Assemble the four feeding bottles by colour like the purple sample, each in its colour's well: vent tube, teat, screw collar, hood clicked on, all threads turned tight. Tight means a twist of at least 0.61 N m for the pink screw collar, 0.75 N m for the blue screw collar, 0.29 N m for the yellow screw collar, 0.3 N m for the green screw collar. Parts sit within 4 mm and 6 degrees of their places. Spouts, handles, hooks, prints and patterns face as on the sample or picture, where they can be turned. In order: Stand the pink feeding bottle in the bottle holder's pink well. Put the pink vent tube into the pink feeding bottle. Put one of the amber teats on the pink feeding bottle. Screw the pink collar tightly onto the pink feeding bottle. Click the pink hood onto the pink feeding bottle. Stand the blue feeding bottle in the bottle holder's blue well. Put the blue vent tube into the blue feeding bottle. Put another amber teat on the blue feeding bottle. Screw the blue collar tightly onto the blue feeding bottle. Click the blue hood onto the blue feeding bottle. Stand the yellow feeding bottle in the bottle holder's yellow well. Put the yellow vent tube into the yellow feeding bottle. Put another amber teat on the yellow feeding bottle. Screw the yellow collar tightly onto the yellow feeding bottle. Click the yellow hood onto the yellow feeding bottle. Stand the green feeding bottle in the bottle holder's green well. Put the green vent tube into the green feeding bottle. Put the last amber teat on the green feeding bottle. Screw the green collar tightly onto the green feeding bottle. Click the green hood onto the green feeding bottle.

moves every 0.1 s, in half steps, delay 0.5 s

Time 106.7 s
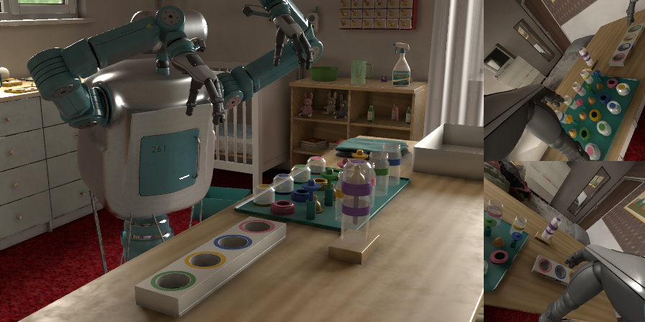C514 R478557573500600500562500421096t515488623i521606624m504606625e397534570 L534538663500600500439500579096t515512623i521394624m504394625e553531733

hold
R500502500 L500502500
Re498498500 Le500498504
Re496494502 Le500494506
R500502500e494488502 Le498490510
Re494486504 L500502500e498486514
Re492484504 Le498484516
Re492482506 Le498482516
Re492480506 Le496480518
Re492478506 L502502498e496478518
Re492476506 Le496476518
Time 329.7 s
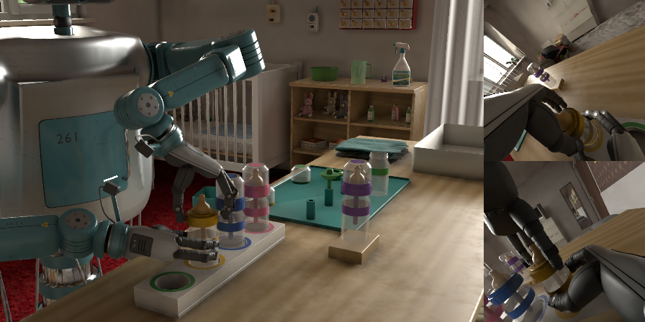C514 R479603498575526560562500422048t515514624i521577625m504577625e358586471 L480590498500600500403500476064t515493624i521413626m504413626e497523548

Li500505500m500506500
Li500505500m501500500
Lt500496500i500502499m500501499
Lt500484499i500507499m500505499
Lt501473497i500514498m500509498
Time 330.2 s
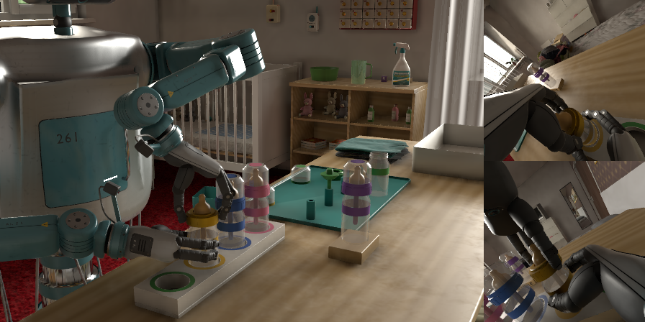C514 R479603498575526560562500422048t515514624i521577625m504577625e358586471 L480590498500600500403500476056t515491624i521419626m504420626e497523548

L500500500500508500500t502469494i500518496m500511497
L500500500500528500500t501471495
L500500500500552500500t501470494i499520496m501513497e521482523
Rt504541487m500485497 L500500498500580500500
L500500498500598500500e545474553
L498500500500604500500
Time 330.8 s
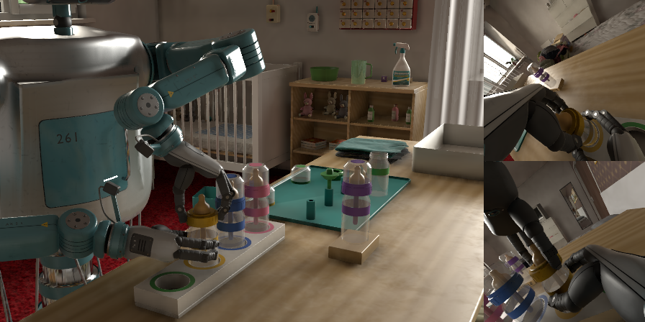C514 R479603498575526560562500422048t515514624i521577625m504577625e358586471 L480590498500600500403500477051t516489625i521423625m504422625e497523548

L498500500500606500500e552484573
L498500502500606500500
L500500502498606500500e546490583
L500500502498606500500
L500500502500600500500
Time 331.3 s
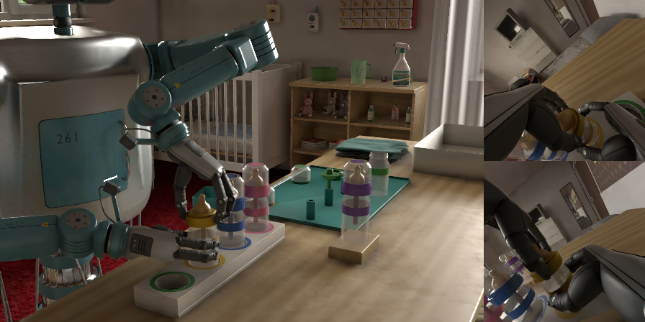C514 R479603498576526560562500422048t515514624i521577625m504577625e358586471 L480590498500600500408499540050t516489625i521424625m504423625e504519556

L500502500500582502500e511482536
L502502500500568502500
L502500500500560500500
L502500500500558500500e504510504
L502500498500556502500e516550510
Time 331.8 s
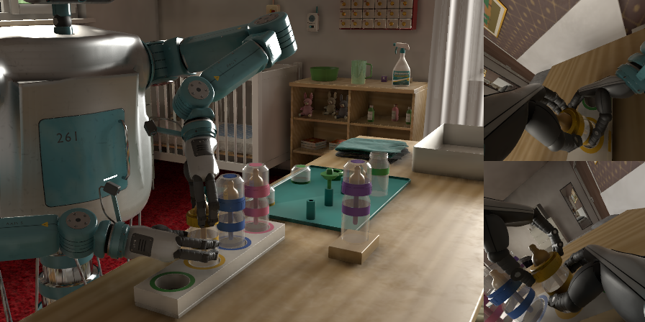C514 R479603498575526560562500422048t515514624i521577625m504577625e358586472 L479590499501600500481500598050t516489625i521423625m504423626e516516575

L502500498500556502500e520580510
L502500500500562500500e514592502
L502500500500578500500e500598482
L502500502500590502500
L502500502500582502500
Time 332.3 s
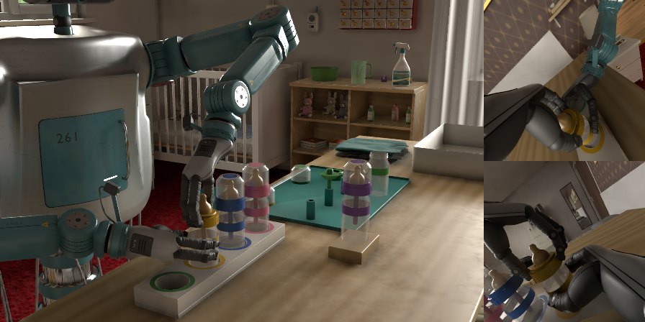C514 R479603498576526560562500422048t515514624i521577625m504577625e358586471 L479590499501600500541499591050t516488625i521423625m504423626e518513580

L500500502500562500500
L498500502500536500500t493470494m501511497
Rt501542487
Lt488470493
hold
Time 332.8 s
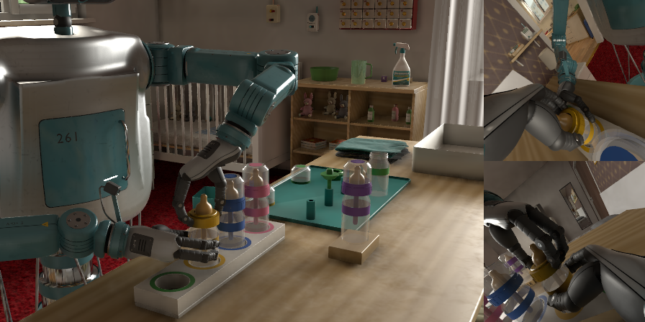C514 R480603498576526560562500422048t516514624i521577625m504577625e358586471 L479590499500600500588500547050t520488625i521423626m504423626e519534577

Lt491477496i501516497m501508498
L500502502t497492499i500505499m501503499
Lt500501500i500499500m500499500
Lt500501500i500499500
L500500500t499502500i500499500m500498500
L500488500t499502500i500499500m500498500
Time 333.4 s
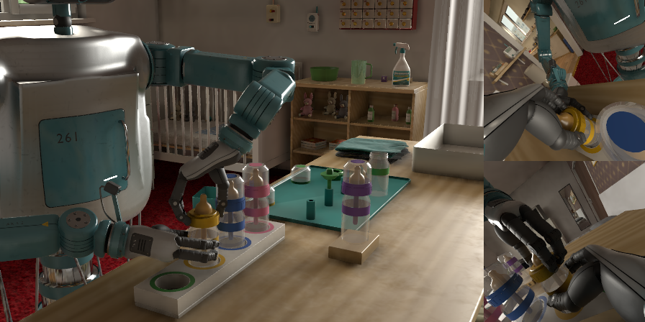C514 R479603498577526559561500421048t516513625i521576625m504577625e358587472 L479590499499600500596501529050t523488624i520423626m503424625e517537572

L500472502t497505500i500495500m501493500
L502450506t495508500i501490500m501486499
L506434516t493505500m502488499
L513428540500498500500t494502500i501495500m501494500e519460542
L522434567500496500500t496499500i501500500e526460569
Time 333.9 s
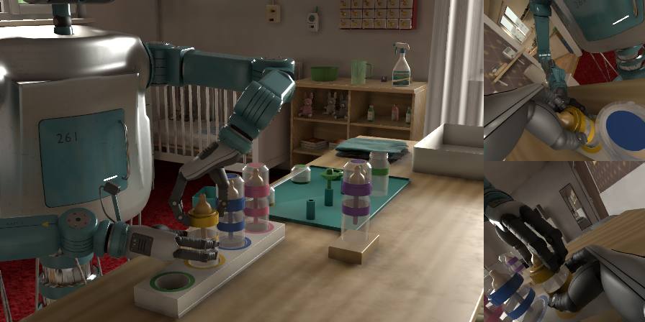C514 R479603498576526560562500421048t515513624i521576625m504577625e358586472 L479590499500600500596500527054t525490624i519420626m502423626e516537572

L528452589500494500500t497499500m500502500
L532472599502494500500
L532490603502494500500m500501500
L534500605502494502500
L534510605502494502500e503506616
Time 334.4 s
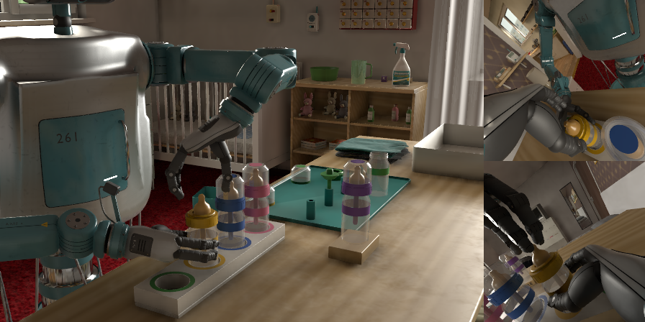C514 R479603498575526560562500422048t515514624i521576625m504577625e358586471 L481577503500600500596500527072t518497624i520410626m504409625e519531576

L534514603500492500500e493506616
L532516603500492500500e483510614
L532518605502494500500e473506611
L534520605502494500500e466506605
L534520603502494500500
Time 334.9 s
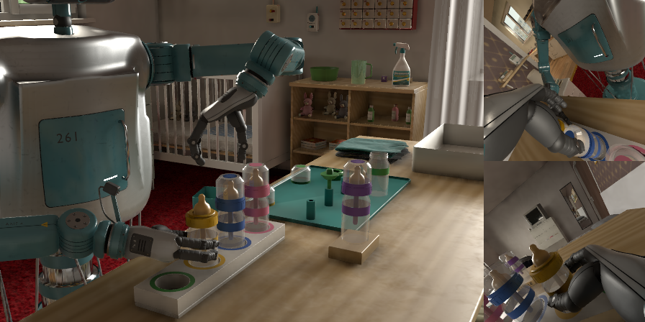C514 R479603498575526561563500422048t515514624i521576625m504577625e358586471 L489570529500600500594500533070t515496624i521411626m504411625e524529603

L532522601502494500500
L532522601502494500500
L532528601502494500500
L532536599500494500500
L532546595500494500500
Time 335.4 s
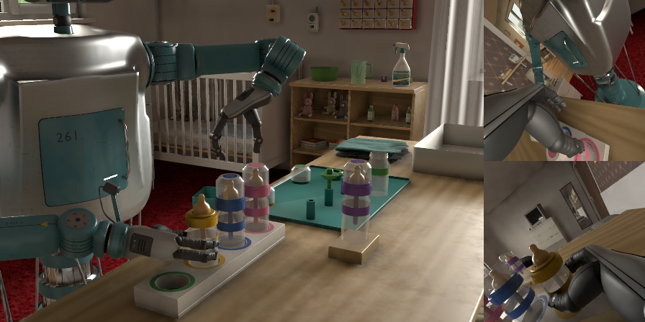C514 R479603498575526560563500422048t515514624i521576625m504577625e358585472 L498574557500600499592500539070t515496624i521411626m504411625e519530633

L530552589502494500500e449500551
L524562577502494500500e463504531
L519570560e476504519
L513566540
L507554522
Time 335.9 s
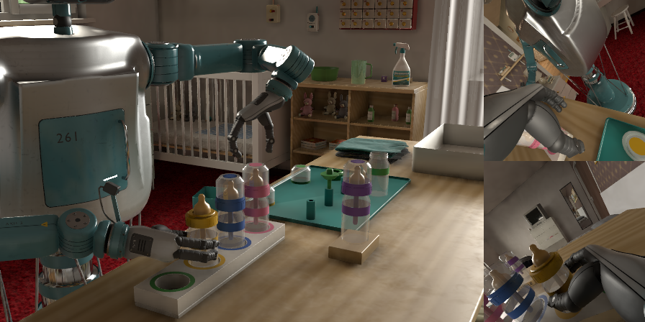C514 R479603498575526560563500422048t515514624i521576625m504577625e358586471 L506581584500600499590500544070t515496624i521411626m504411625e504532657

L502538508
L500524502
L500512500
hold
hold
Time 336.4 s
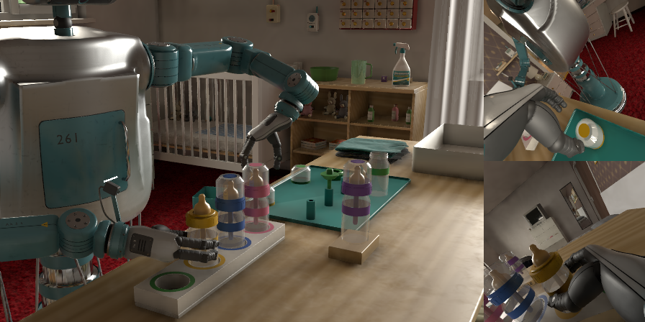C514 R479603498575526560562500422048t515514624i521576625m504577625e358586471 L512598602499600499588501548070t515496624i521411626m504411625e495532665

hold
hold
L500514498
L500530498
L500536498
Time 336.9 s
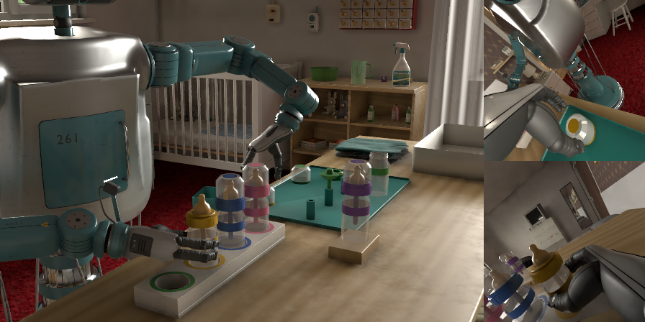C514 R479603498575526560562500422048t515514624i521576625m504577625e358586471 L512604603500600500588500548070t515496624i521411626m504411625e496532664

L500532500
L500528500
L500520500
L500512500
hold
hold
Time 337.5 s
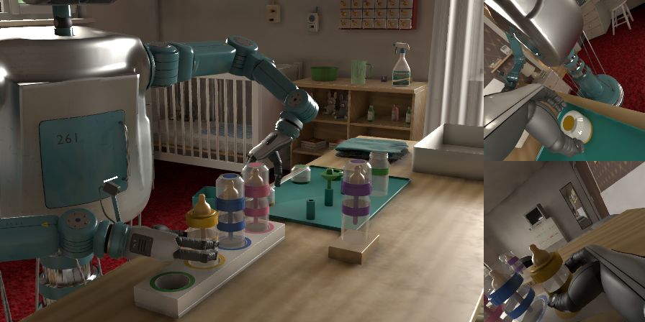C514 R479603498575526560562500422048t515514624i521576625m504577625e358586471 L512610603500600500588500548070t515496624i521411626m504411625e498532663

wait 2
Rt502538489i500476494m500487497 Lt500494500i500504500m500505500
Rt502535490i500478494m500488497
Rt501533491i499479495 Li500504500m500505500
Rt501532493i499480496m500489498 Lt500495500i500504500m500505500
Rt501531493i499481496 Lt500495500i500504500m500505500
Rt501530493m500490498 Li500504500m500505500
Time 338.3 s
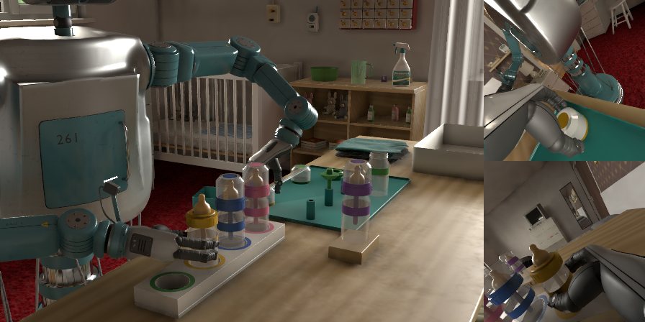C514 R479603498575526560562500422048t515514624i521576625m504577625e358586471 L512613603500600500588500548070t515496624i521411626m504411625e499533662

Rt501530494 Lt500496500i500505500m500505500
Ri499482496 Lt500501500i500505500m500501500
Rt501529494 Li500501500m500499500
Lt500490499i500505499m500503499
Lt501479497i500510498m500507498
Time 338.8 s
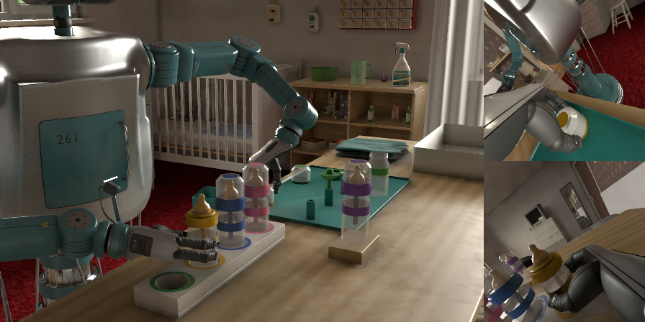C514 R479603498575526560562500422049t515513624i522576625m504577625e358586471 L512613603500600500588500548056t515488624i521417626m504418625e499533662

Lt502472495i500516497m500510498
L500492500
L500480500t502473494i499518497m500511498
L500462500
L498440498
L496420490
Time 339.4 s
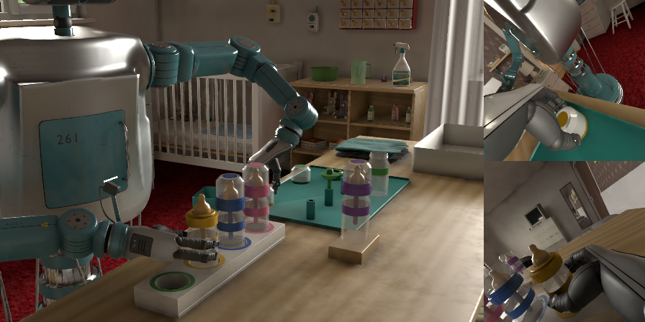C514 R479603498575526560562500422049t515513624i522576625m504577625e358586471 L512613603500600500588500548049t515485624i521421625m504421625e499533662

L493408476
L487408456
L481416438
R502502500 L476426421
L472436413
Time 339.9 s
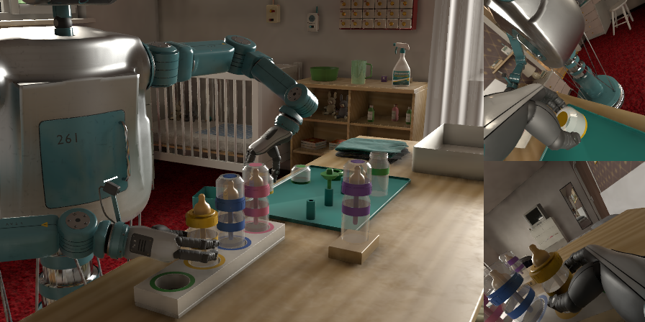C514 R479603498575526560562500422049t515513624i522576625m504577625e358586471 L512603603500600500588500548046t516484624i521422625m504423625e497532664

L470446407
Rt502529494 L470454405
L470458401e558496423
R502500500 L468462399e554490417
L468466399e548484411
